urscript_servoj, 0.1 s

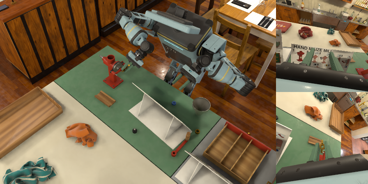R joints 150 15 -105 101 -108 92 44, 578 -83 301, 69 -31 -65, 34 -66 67, 16. L joints 108 72 -47 137 -120 74 54, 504 280 364, 90 -17 -40, -18 -98 1, 49. Torso joints 397. Base. Camera 1407 793 1501, -48 -44 -76, -67 74 0
servoj([2.6191, 0.2670, -1.8412, 1.7611, -1.8822, 1.6113, 0.7601]) # right
rq_move(217) # right
servoj([1.8769, 1.2540, -0.8206, 2.3849, -2.1031, 1.2895, 0.9447]) # left
rq_move(142) # left
set_torso([0.397])
set_base([0.000, 0.000, 0.0000])

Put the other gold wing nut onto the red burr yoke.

servoj([2.5782, 0.1782, -1.8396, 1.7046, -1.7977, 1.6743, 0.7574]) # right
rq_move(252) # right
set_base([0.000, 0.000, -0.0001])
